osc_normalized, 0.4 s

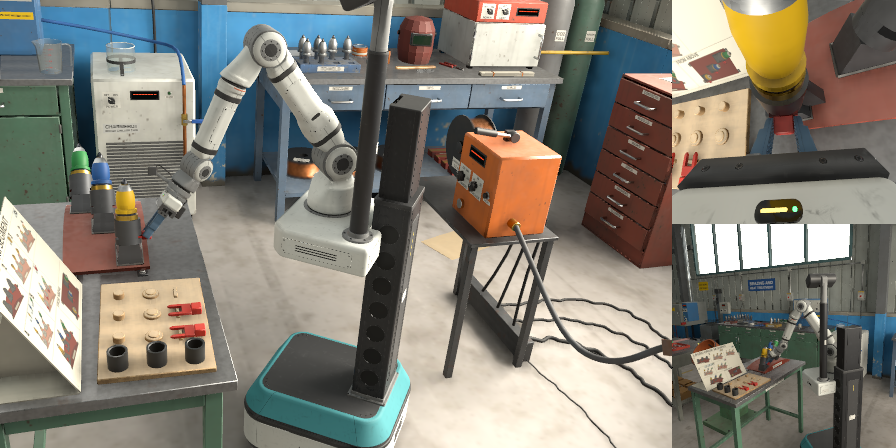R 443 403 94, 37 55 -75, 58 -77 -27, 27. Base. Camera -521 1813 999, 26 -85 -45, -94 -33 8

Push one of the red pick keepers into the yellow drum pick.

[0.007, 0.005, 0.003, 0.000, 0.000, 0.000, 0.08, 0.000, 0.000, 0.000]
